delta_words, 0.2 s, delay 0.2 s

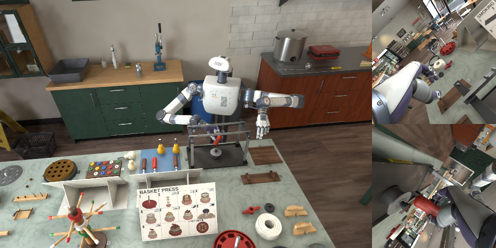R 207 1131 1241, 41 27 -87, 85 23 47, 28, tips 14 26 124, 24 69 125, 6 69 125, -10 43 56, -22 42 51. L 444 978 1098, -4 96 -26, 16 26 95, 27, tips 15 -26 124, 24 -67 126, 7 -68 125, -10 -40 66, -21 -39 60. Base. Camera 1274, -2 62 78, 100 3 0

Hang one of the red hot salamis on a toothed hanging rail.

R right 53 up 5 near 54 tipnear 4 cw 15 tipright 5 close 15t502523493i499488497m500490497r500499500l501499501 L right 0 tipaway 0t500500500i500500500m500500500r500500500l501500500 B500500500
